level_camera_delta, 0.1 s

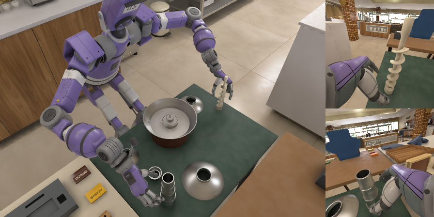R -28 833 375, 65 74 14, 21 0 -98, 77, tips 15 1 124, 21 93 125, 4 93 125, -12 93 122. L 307 916 922, -16 80 -58, -96 0 27, 50, tips 15 -2 124, 15 -91 126, 6 -44 74, -10 -41 66. Base. Camera 977, -1 74 67, 100 1 0

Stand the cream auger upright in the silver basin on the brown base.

R500500500500500500501t500500500i500500500m500500500r500500500 L496521484500500500485t500489500i500511500m500500500r500500500 B500500500
